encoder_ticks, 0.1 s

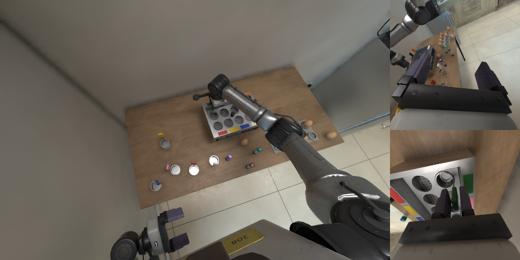R joints 35 27 -41 72 41 -87 119, 561 -266 159, 0 0 -100, 100 -7 0, 21. L joints -45 3 -2 139 81 -92 60, 111 64 311, -8 -98 -18, -82 16 -54, 94. Torso joints 559. Base. Camera 211 -20 901, 32 -12 -94, -36 -93 0
2449,2353,1576,2868,2518,1056,3405,21,1538,2082,2029,3629,2968,1003,2734,94,559,0,0,2048

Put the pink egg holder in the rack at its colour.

2453,2363,1583,2900,2524,1028,3415,30,1539,2082,2028,3629,2967,1003,2734,94,559,0,0,2048
